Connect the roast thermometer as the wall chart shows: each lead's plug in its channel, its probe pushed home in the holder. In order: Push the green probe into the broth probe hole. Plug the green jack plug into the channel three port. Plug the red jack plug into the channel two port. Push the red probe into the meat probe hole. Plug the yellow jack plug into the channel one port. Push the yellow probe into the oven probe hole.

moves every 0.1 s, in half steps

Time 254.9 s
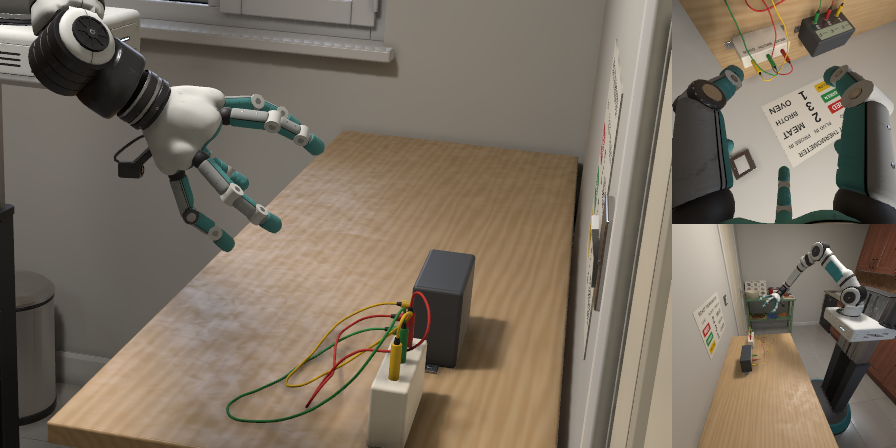C518 R486587549579556523554417516148t500418647i578475647m548566647r452566647l422475647e410484606

Rt500491499i510497499m506508499r494508499l490497499
hold
Rm502502500r498502500
Rl499500500
hold
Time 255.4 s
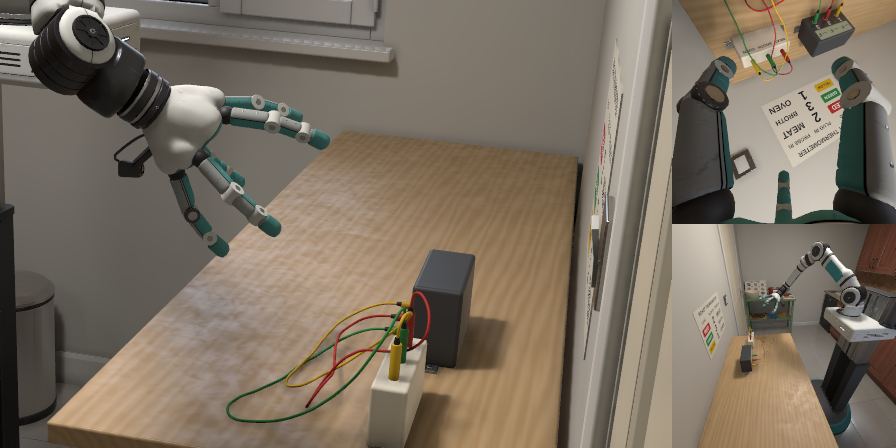C518 R486587549579556523554417516158t500410646i585473646m553573646r447573646l414472646e410484606

hold
hold
hold
hold
hold
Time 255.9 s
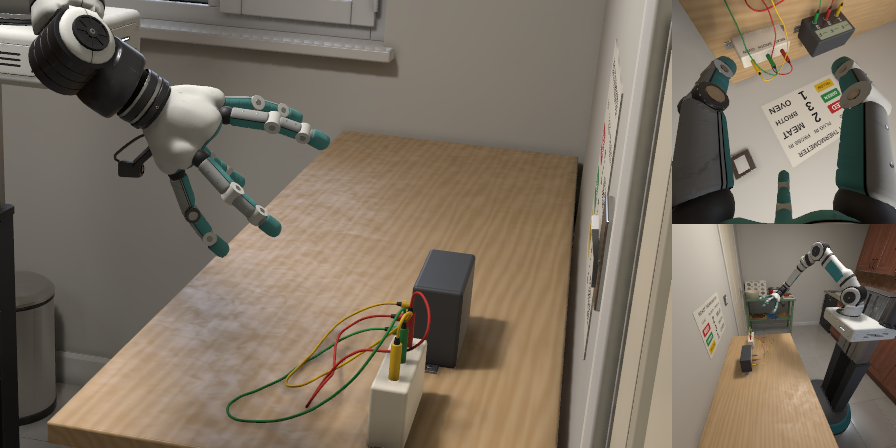C518 R486587549579556523554417516158t500410646i585472646m553573647r447573647l414472646e410484606

done
